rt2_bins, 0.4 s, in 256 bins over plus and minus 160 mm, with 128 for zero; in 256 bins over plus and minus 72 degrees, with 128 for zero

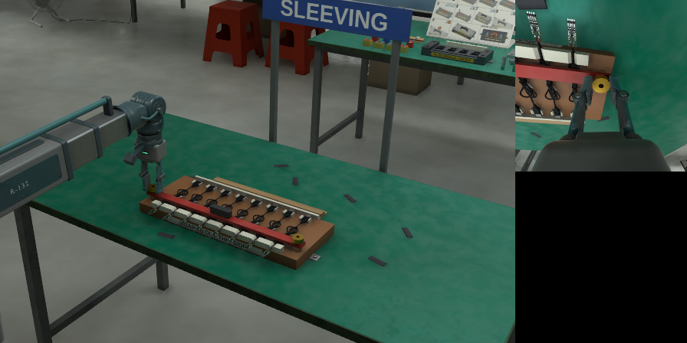R 573 326 69, 0 0 -100, -68 73 0, 27. Base. Camera 186 -1218 903, 37 81 -45, 91 -41 1

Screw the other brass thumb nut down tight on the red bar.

0 128 128 128 128 128 132 154 128 128 128
